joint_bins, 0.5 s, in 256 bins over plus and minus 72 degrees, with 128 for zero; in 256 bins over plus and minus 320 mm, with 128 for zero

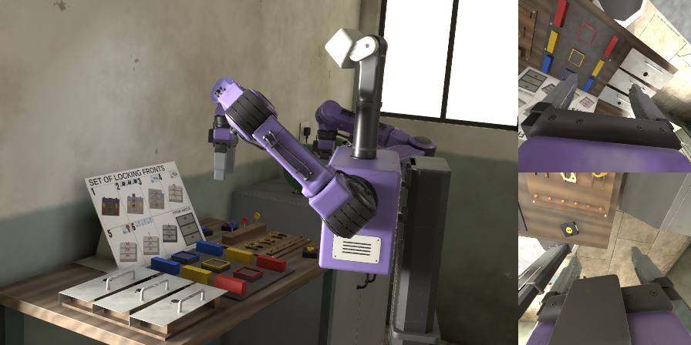R joints 83 135 113 115 -30 -132 31, 188 -594 242, -1 0 -100, 0 -100 0, 94. L joints 131 5 77 82 97 108 -143, 417 -67 323, 0 0 -100, 0 100 0, 94. Torso joints 742. Base. Camera 23 1650 667, 17 -97 -19, -98 -18 6

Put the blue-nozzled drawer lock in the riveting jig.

128 128 128 128 128 128 128 255 128 128 128 128 128 128 128 255 128 128 128 143
